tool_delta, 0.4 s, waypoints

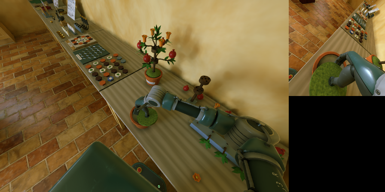R -9 559 305, 11 99 -13, -67 17 72, 42, tips 15 18 124, 23 73 125, 6 75 125, -11 43 56, -22 42 51. Base. Camera 1513, 0 79 61, 100 0 0

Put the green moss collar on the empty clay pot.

R501499504499500501486t501514497i499493499m500492498r500500500l501499501 B500500500
